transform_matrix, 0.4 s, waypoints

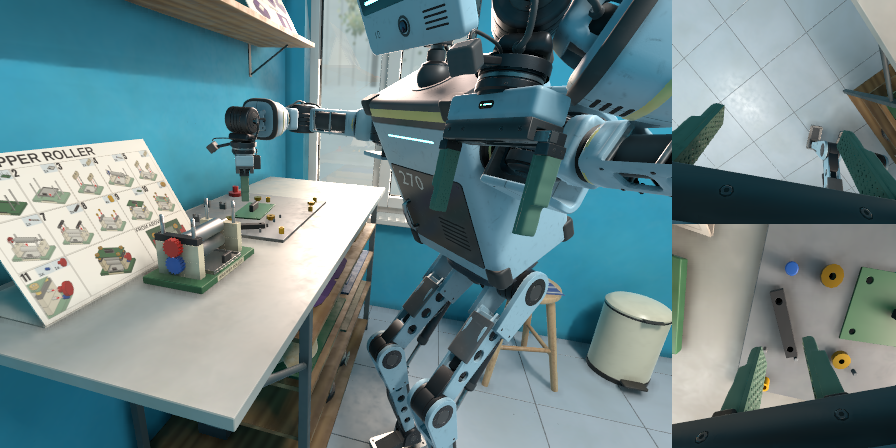R 471 -345 112, 0 -1 -100, -14 -99 1, 36. L 350 394 267, 19 8 -98, 1 -100 -8, 110. Base. Camera 643 670 370, -39 -86 -32, -91 40 4
right matrix: 0.990 -0.144 0.005 0.471 -0.144 -0.990 -0.006 -0.345 0.006 0.005 -1.000 0.112; gripper: 0.036
left matrix: 0.981 0.012 0.193 0.350 -0.004 -0.997 0.082 0.394 0.194 -0.081 -0.978 0.267; gripper: 0.110
base: 0.000 0.000 0.000

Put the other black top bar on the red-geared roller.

right matrix: 0.988 -0.153 0.003 0.495 -0.153 -0.988 -0.023 -0.349 0.006 0.023 -1.000 0.035
left matrix: 0.981 0.012 0.193 0.350 -0.004 -0.997 0.083 0.394 0.193 -0.082 -0.978 0.267
